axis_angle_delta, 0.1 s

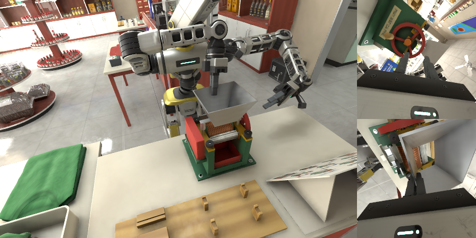R 379 41 308, 34 -14 -93, 94 9 33, 3. L 374 289 198, 32 -94 -10, 39 3 92, 38. Base. Camera 932 -148 661, -77 6 -63, 16 98 -11

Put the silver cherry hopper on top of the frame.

right position: 0.0 0.0 -0.5; rotation: 0.13 -0.99 -0.05 0.3; gripper: 0.0
left position: 0.0 0.0 0.0; rotation: -0.13 0.12 -0.98 0.1
base: 0.0 0.0 0.0
